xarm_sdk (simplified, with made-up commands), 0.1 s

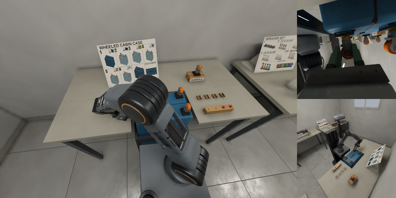R 329 201 85, 2 -86 -50, 100 3 -1, 31. Base. Head -5 52. Camera 15 160 609, 61 -6 -79, -9 -100 0
arm.set_servo_cartesian([328.8, 200.8, 85.3, -179.2, 59.7, 92.6])
arm.set_gripper_position(278)
base.move(0.0, 0.0, 0.0)
head.move(-5.3, 52.0)

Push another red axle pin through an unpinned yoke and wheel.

arm.set_servo_cartesian([328.8, 200.9, 85.3, -179.2, 59.8, 92.6])
head.move(-5.4, 52.0)
